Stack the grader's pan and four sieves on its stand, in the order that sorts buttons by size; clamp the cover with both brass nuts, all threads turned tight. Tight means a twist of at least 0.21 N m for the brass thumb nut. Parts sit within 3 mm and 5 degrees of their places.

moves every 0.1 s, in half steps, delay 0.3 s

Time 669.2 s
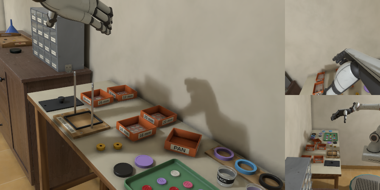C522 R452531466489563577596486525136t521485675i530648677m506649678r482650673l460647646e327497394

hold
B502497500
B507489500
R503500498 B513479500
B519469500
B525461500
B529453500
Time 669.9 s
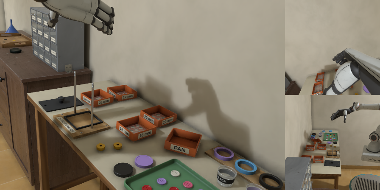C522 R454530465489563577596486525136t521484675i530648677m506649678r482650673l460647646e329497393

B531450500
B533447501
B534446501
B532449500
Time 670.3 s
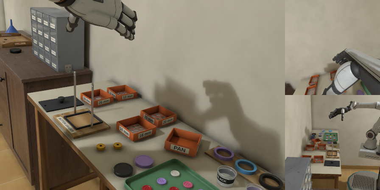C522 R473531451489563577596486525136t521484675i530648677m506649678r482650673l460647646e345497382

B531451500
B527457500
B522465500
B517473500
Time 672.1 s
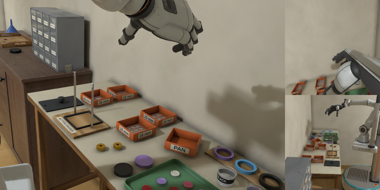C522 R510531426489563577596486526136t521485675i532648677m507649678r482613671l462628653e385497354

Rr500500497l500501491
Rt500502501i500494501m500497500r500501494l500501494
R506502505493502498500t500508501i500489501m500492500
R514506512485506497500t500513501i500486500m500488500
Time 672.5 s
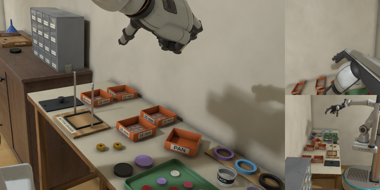C522 R510531426489563577596486525136t521484675i533648677m509649678r486556600l470555588e385497354

R521510517481506495500t500513501i501489500m500488500
R529512521481506492500t500509501i501489500m500488500
R532516526480506490500i500487500m500488500
R533518527479508489500i500488500m500488500
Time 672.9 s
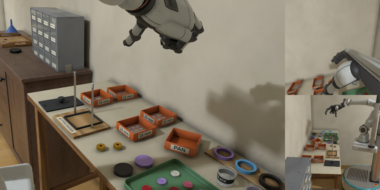C522 R512532427491568573596486524127t521491676i533636678m509641678r486557594l470556584e386497352

R533524527479508483500t500501498i500488500m500488500
R532524526480508480500t500508499i500488500m500488500
R529528525483508478500t500510500i500488500m500488500
R529530525485508474500t500511500i500488500m500488500
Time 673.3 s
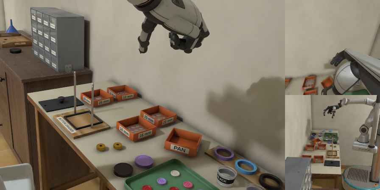C522 R521536432500580560596483522100t522500677i534619678m509624678r486557594l470556584e392495348

R525536523487506473500t500511500i500488500m500488500
R524538522488502469500t500510500i500488500m500488500
R522540519491498469500t500511500i500488500m500488500
R521542517495494471500t500511500i500495500m500488500
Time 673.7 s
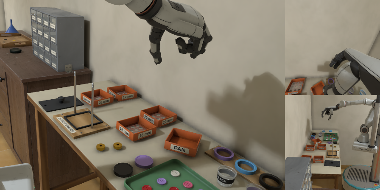C522 R529543437518586548593469520073t522512677i534604678m509608678r486557594l470556584e398494345

R516532508499494478500t500512500i500494500m500490500
R511520501500496487500t500512500m500495500
R504516502500494493500t500513500m500497500
R502518506499492496500t500513500
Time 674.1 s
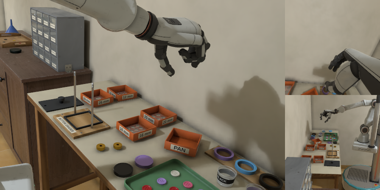C522 R534551441533583544585453524048t522524677i534592678m509594678r486557594l470556584e402493345

R504516505499492496500t500504499i500498499m500497499
R507516502501490494500t500501500i500499500m501500500
R511524501498486491500t500502500m500499500
R515538506497478490500t500512498i499496499m500496499r500500497l501500498
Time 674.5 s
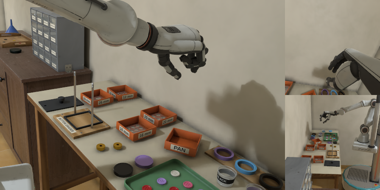C522 R536555443538581545580447529025t522541677i534588678m509588678r486557594l470556584e404492347

R519546508498474494500t500504500i500501500m500501500r499500500l501500500
R516550508497472500500m500502500r500500501l500500501
R514550505494470502500
R512548503494470505500
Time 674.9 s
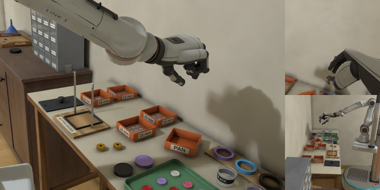C522 R538561444538579547573443538020t522545676i534586678m509586678r486557593l470556584e409491351

R510550503492472506500
R507550502490476507500
R506548501491478504500
R504548502490482503500
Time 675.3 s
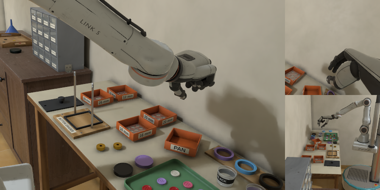C522 R541574446524583551561447558021t522546677i534588678m509588678r486557594l470556585e423490358

R502550503491486502500
R501548502492488499500
R500548500492490496500
R498550501492492493500
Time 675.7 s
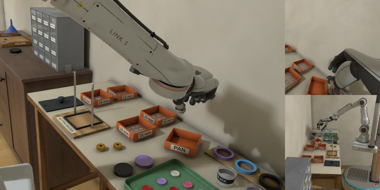C522 R541585447513587547553454571021t522545677i534588678m509588678r486557594l470556585e435491363

R498550501492492493500
R498550501494494492500
R498546501494494492500
R498542501495494494500
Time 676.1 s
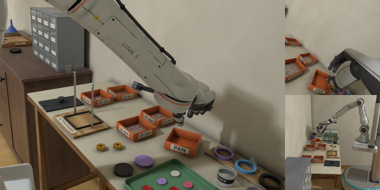C522 R542597447513590542545457578021t522545677i534588678m509588678r486557594l470556585e444493365

R498534501498496494500
R497524500498498494500
R496512498
hold
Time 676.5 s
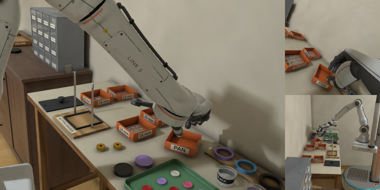C522 R542607448515591539539458582021t522545677i534588678m509588678r486557594l470556585e450495368

hold
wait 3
R499496498
hold
hold
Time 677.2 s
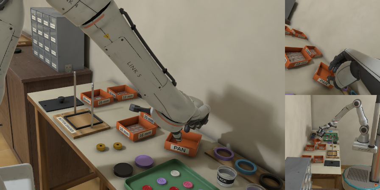C522 R542610448517591538538458582021t522545677i534588678m509588678r486557594l470556585e452496369

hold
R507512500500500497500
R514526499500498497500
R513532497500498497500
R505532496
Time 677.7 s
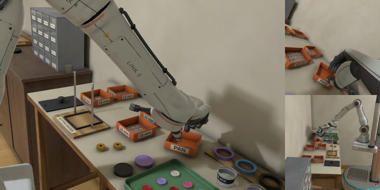C522 R542610448517591538538458582021t522545677i534588678m509588678r486557594l470556585e451496368

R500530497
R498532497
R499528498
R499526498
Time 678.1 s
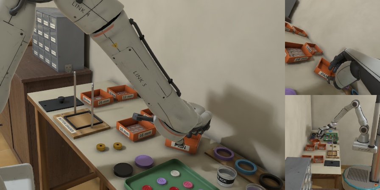C522 R544615448518591538536458583021t522545677i534588678m509588678r486557594l470556585e457499370

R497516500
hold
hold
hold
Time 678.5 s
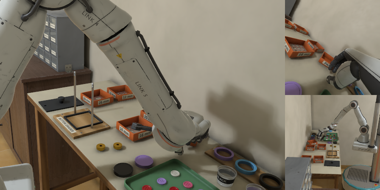C522 R544623448518590538536457583021t522545677i534588678m509588678r486557594l470556585e462501372

R499482498
R499464498
R499456498
R499460498
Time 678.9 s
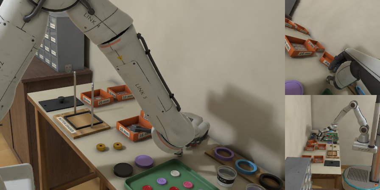C522 R544624448518590538537457583021t522545677i534588678m509588678r486557594l470556585e462501372

R499476498
hold
hold
hold
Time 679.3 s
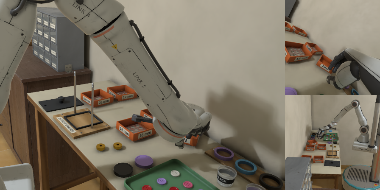C522 R544616448519590538536457583021t522545677i534588678m509588678r486557594l470556585e457499370

hold
R502492519500502500500
R504484542501504502500
R505478566
R506482574502500499500
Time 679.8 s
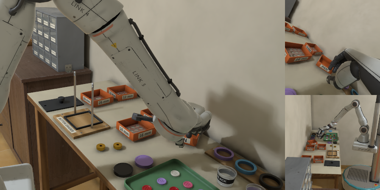C522 R544615448519590538537457583021t522545677i534588678m509588678r486557594l470556585e457498370

R505504556502500499500
R502524529500500500500
R499520508
hold
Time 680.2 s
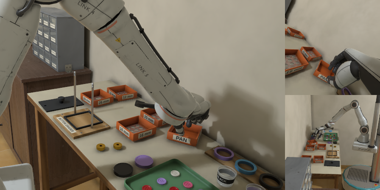C522 R546612463518590538538457582021t522545677i534588678m509588678r486557594l470556585e457499374

hold
hold
R500514497
R500530497
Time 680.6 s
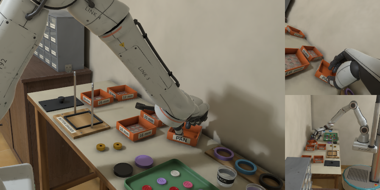C522 R546616465518591538538458582021t522545677i534588678m509588678r486557594l470556585e460501377

R499536498
R499532498500500497500
R499516498
hold
